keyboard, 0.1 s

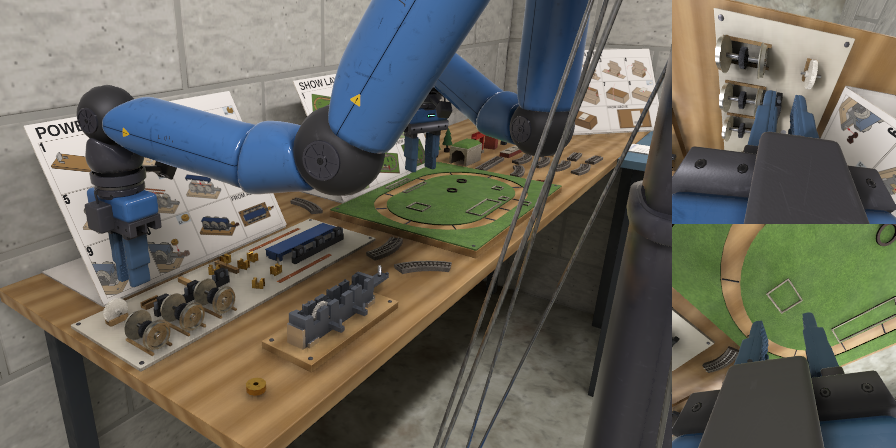R 181 343 1190, 0 100 0, 88 0 48, 40. L -285 372 734, 1 100 -1, -79 1 61, 18. Base. Camera 460, 0 37 93, 100 0 0

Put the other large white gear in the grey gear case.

L> a10 f5 w1
